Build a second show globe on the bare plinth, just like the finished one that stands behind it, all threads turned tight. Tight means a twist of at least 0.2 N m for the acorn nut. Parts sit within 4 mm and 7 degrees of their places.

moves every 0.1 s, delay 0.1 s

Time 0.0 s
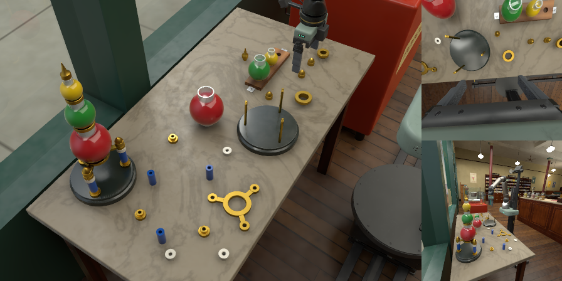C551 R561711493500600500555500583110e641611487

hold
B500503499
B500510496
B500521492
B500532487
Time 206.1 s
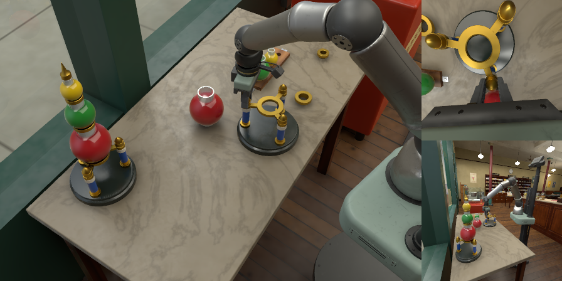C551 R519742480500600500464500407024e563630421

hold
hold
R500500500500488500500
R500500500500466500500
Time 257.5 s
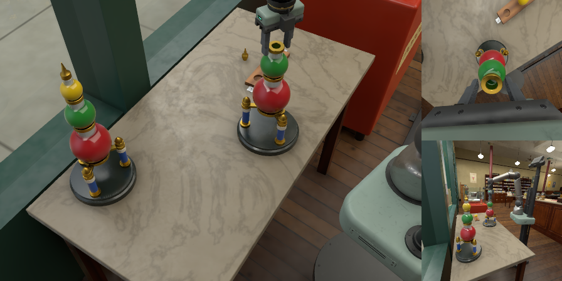C551 R537690478500600500590500544056e605609423

R500486500
R501481504
R502482512
R503490524500500499487
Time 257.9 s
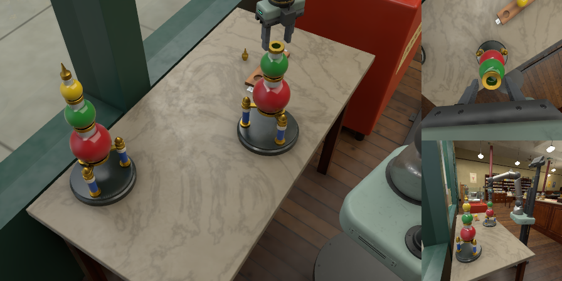C551 R537685479500600500590500544056e606608423

R504500538
R505510547500500500500
R506516548
R506520547
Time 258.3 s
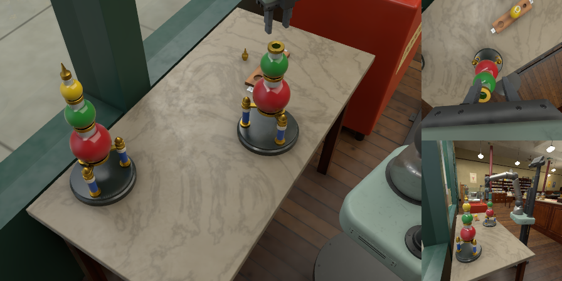C551 R539684494500600500590500544043e601611430

R506523547
R506525546
R505526544
R505529543
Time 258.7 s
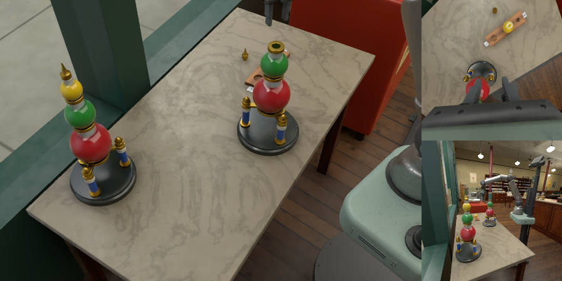C551 R541694515500600500590500544043e594618443

R505531542
R505533540
R505535538
R504537536
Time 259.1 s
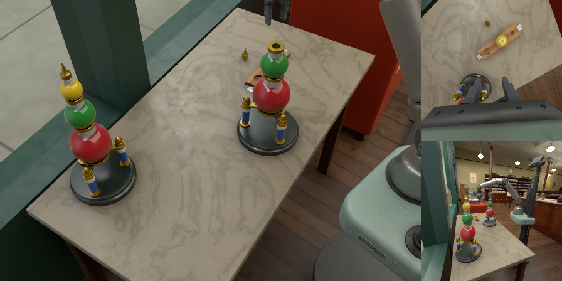C551 R543708533500600500590500544043e588628458

R504539533
R503542530
R503544526
R502545520
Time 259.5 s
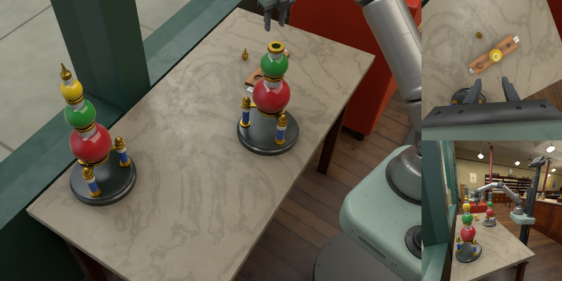C551 R545725548500600500590500544043e585641471

R502543514
R501536509
R500527504
R500517501
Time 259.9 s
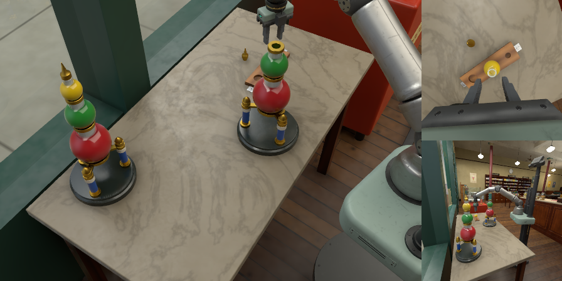C551 R546744555500600500590500544043e583653479

R500510500
R500505500
hold
hold
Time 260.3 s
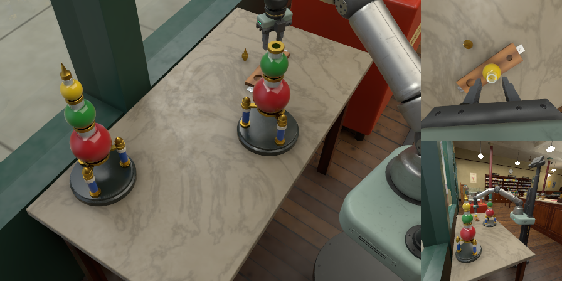C551 R546749555500600500590500544043e582655480

hold
R500508500
R500516500
R500517500
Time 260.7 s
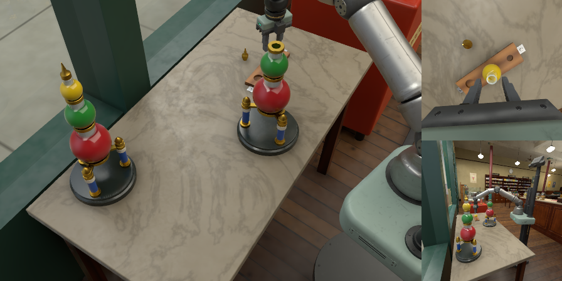C551 R546752555500600500590500544043e582656480

R500513500
R500507500
hold
hold
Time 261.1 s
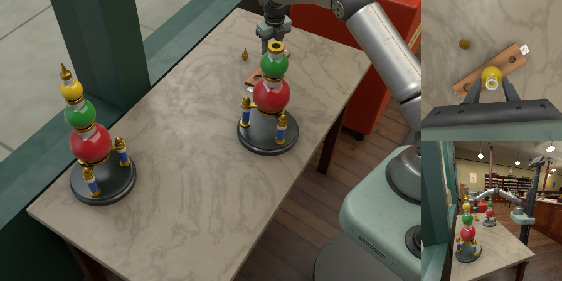C551 R546756555500600500590500544043e582658482

R500500500500500500460
R500500500500500500460
R500500500500500500463
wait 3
R500491500
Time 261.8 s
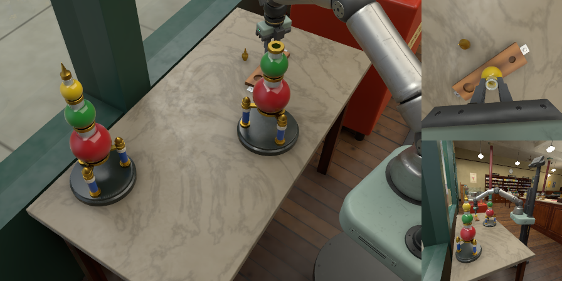C551 R546756555500600500590500544024e582658482

R500480500
R500466498
R499457495
R499451490
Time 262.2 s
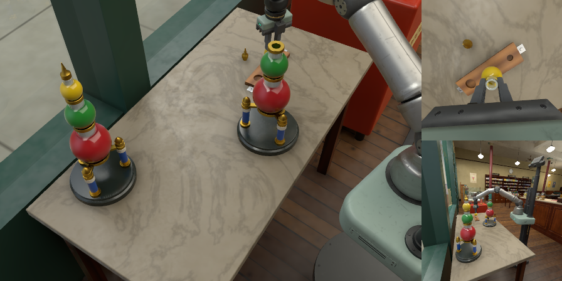C551 R546748555500600500590500544024e583654480

R498451486
R497452482
R497453479
R498455476
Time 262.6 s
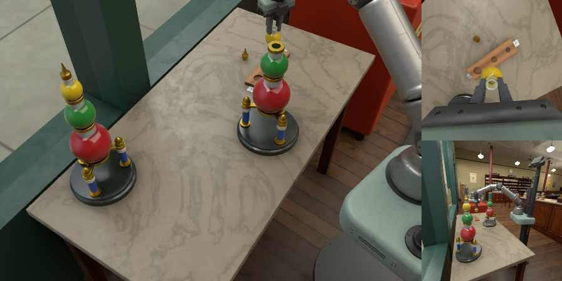C551 R545727549500600501590500544024e585642472

R497457473
R496458471
R496459469
R496461467
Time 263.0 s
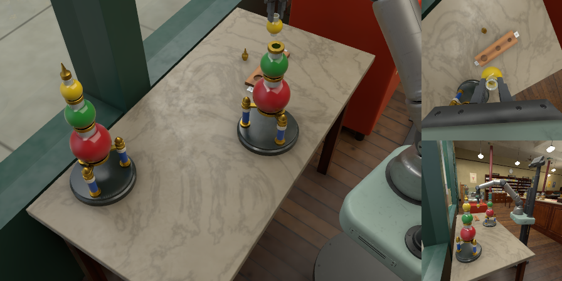C551 R544707537500600501590500544024e588630460

R496462466
R496463464
R496465463
R496467462
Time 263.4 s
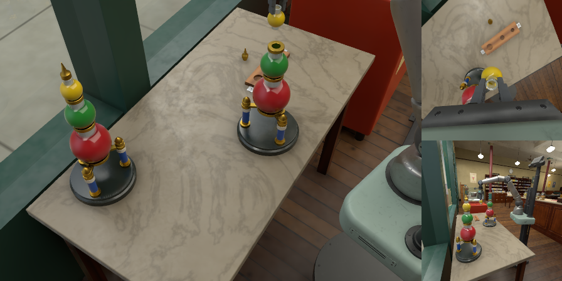C551 R542690522500600501590500544024e593620448

R495468460
R495469458
R495471458
R495474457
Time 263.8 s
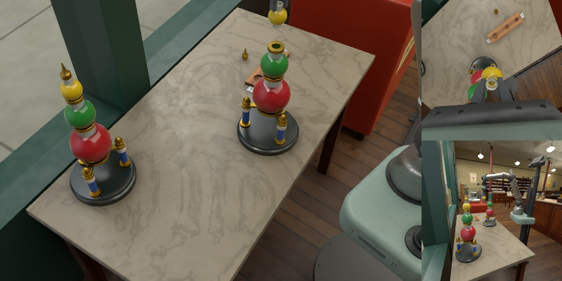C551 R540676504500600501590500544024e599613435

R494477456
R495483458
R496491464
R497501476
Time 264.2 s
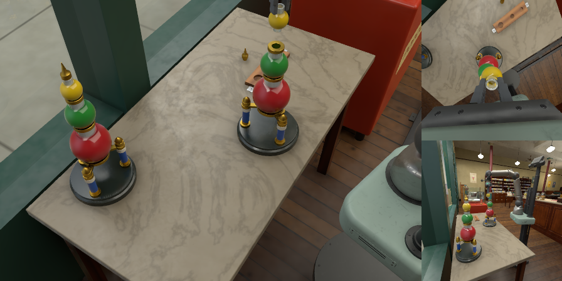C551 R538666486500600501590500544024e605609425

R498508486
R499509495
R500506499
hold
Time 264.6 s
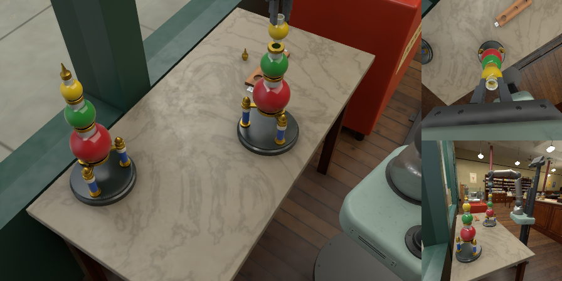C551 R537668478500600500590500544024e608608422

hold
hold
R499504500
R499508500
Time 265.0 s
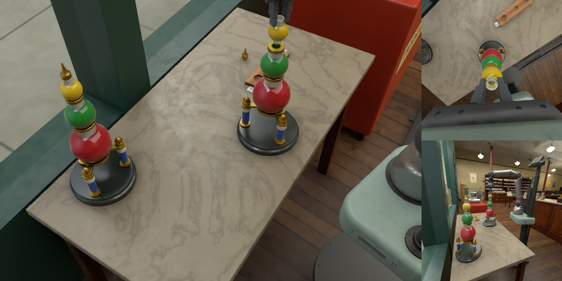C551 R537669478500600500590500544024e608608422

R499510500
R500510500
R500510500
R500509500
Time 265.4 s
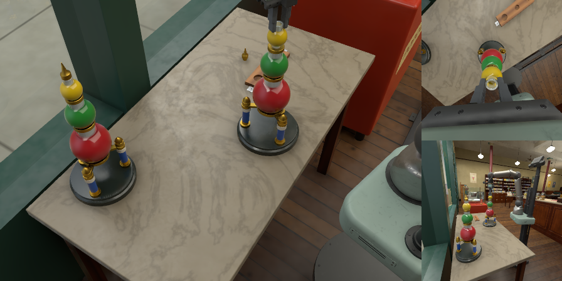C551 R537674478500600500590500544024e607608422

R500505500
hold
hold
R500501500500500500513
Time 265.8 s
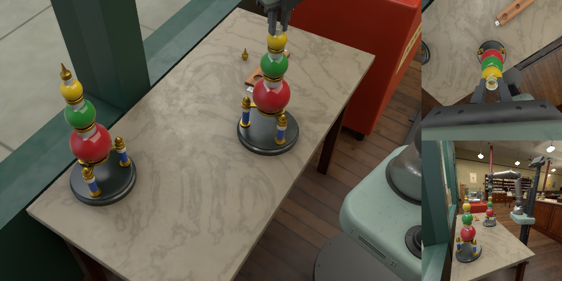C551 R537676478500600500590500544024e607608422

hold
hold
hold
R500495500
R500486500
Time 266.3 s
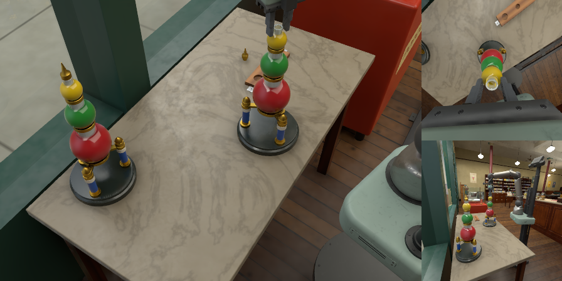C551 R537676478500600500590500544037e607608422

R500481504
R499482511
R497490523500500500505
R495501536501500501500
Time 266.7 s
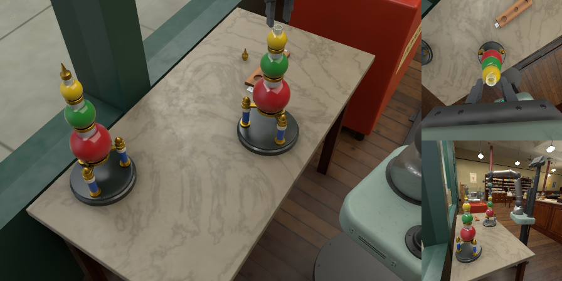C551 R536669480500600500590500544037e607608423

R493511545
R493518548502500501500
R493522548
R494524546502500501500
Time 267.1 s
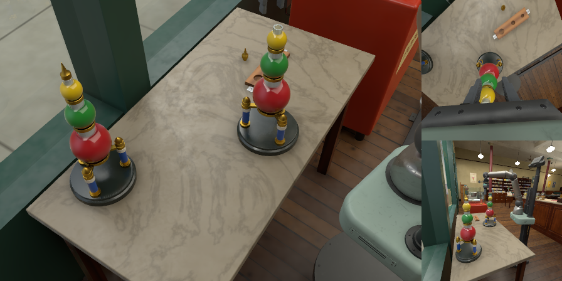C551 R534673499499600502590500544042e598613433

R493527546503500501500
R494528544503500501500
R494530543503500501500
R494531542
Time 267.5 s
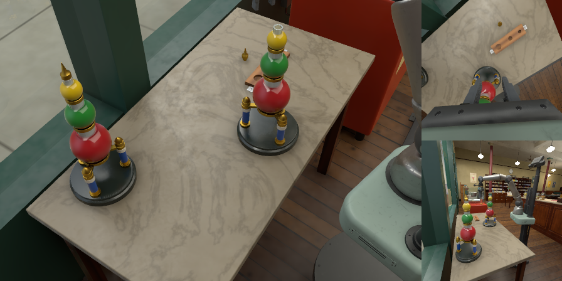C551 R531684519498600505590500544042e590621446

R494532541502500502500
R494534540503500502500
R494536538503500501500
R494538537503500501500
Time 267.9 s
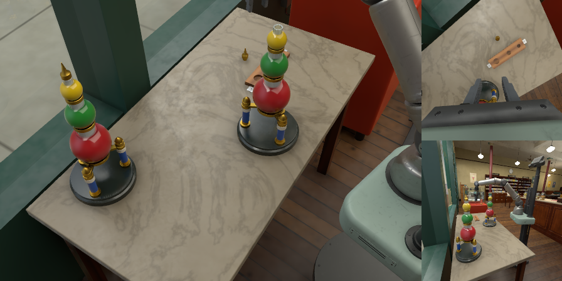C551 R528698537496600508590500544042e583632459

R495539535503500502500
R495539533503500502500
R495542530
R495544528502500501500
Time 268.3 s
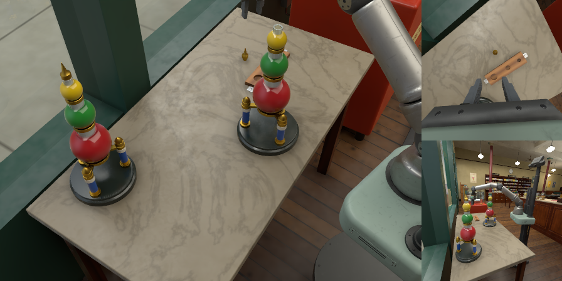C551 R526715553494599511590500544042e579646471

R496546525503500501500
R497548521503500501500
R497547516502500501500
R498544511
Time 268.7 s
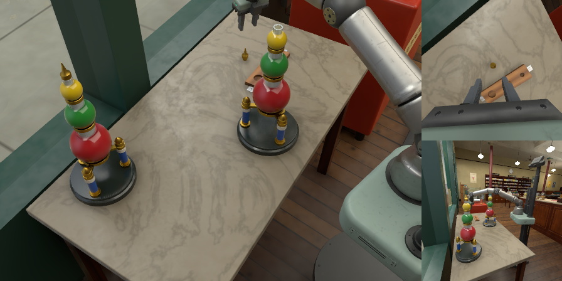C551 R524736564494599514590500544042e576663480

R499537507501500501500
R499527503
R499517501
R499510500501500500500
